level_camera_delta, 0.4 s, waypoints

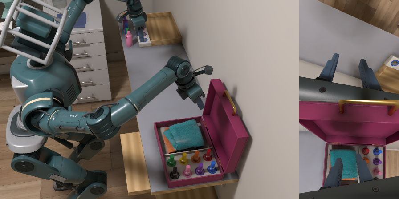R 177 848 836, 42 90 9, 41 -10 -91, 29. L -50 865 1301, 13 99 2, -32 2 95, 44. Base. Camera 1910, 0 70 71, 100 1 0

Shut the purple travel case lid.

R517473493510521495497 L500500500 B500500500
